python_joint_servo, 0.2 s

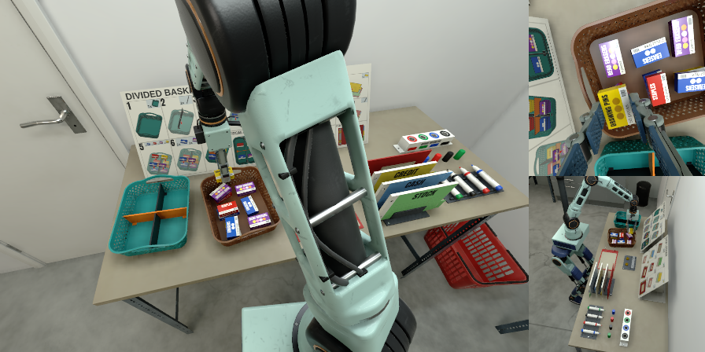R joints -43 25 -22 101 11 55 92, 465 210 118, 0 0 -100, -97 -25 0, 37. Torso joints 332. Base. Camera -2 128 616, 66 -6 -75, -9 -100 0
arm.servo_j([-0.755, 0.442, -0.388, 1.769, 0.200, 0.967, 1.601])
arm.gripper.move(0.037)
torso.move(0.332)
base.move(0.000, 0.000, 0.000)

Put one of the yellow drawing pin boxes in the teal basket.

arm.servo_j([-0.843, 0.493, -0.376, 1.685, 0.212, 1.002, 1.770])
arm.gripper.move(0.036)
